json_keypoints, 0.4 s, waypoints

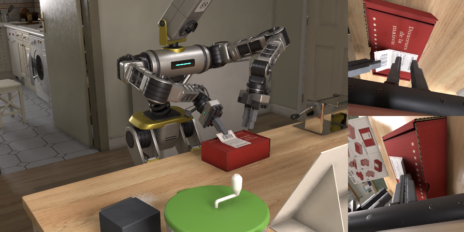R 389 -6 868, 82 4 -57, -57 -3 -82, 0. L 459 49 906, 1 -26 -97, 100 4 0, 20. Base. Camera 1569 -970 1397, -81 51 -29, 54 84 -3
{"right": {"points": [290.6, -10.9, 937.0, 394.5, -6.1, 876.3, 383.0, -6.7, 859.9]}, "left": {"points": [458.3, 79.7, 1021.6, 479.4, 49.8, 905.5, 439.0, 48.1, 905.6]}, "base": [0.0, 0.0, 0.000]}

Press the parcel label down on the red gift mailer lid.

{"right": {"points": [289.4, -11.1, 934.3, 393.1, -6.4, 873.3, 381.6, -6.9, 857.0]}, "left": {"points": [460.4, 46.1, 995.5, 482.4, 15.7, 879.7, 442.0, 13.8, 879.6]}, "base": [0.0, 0.1, 0.000]}
